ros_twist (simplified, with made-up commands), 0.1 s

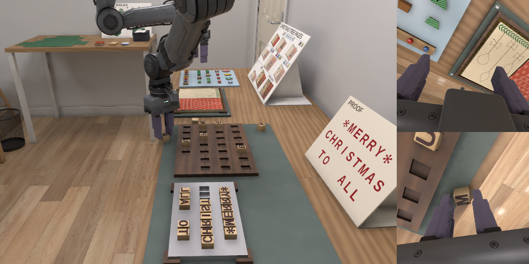R 101 -207 37, 0 0 -100, -95 -30 0, 30. L 395 242 148, 0 0 -100, 0 -100 0, 94. Base. Camera -122 -1081 465, 32 84 -43, 93 -36 -1

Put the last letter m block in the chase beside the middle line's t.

right_twist: {linear: {x: 0.005, y: 0.001, z: -0.002}, angular: {x: 0.00, y: 0.00, z: 0.00}}
right_gripper: {position: 0.012}
left_twist: {linear: {x: 0.000, y: 0.000, z: 0.000}, angular: {x: 0.00, y: 0.00, z: 0.00}}
left_gripper: {position: 0.094}
cmd_vel: {linear: {x: 0.000, y: 0.000}, angular: {z: 0.00}}
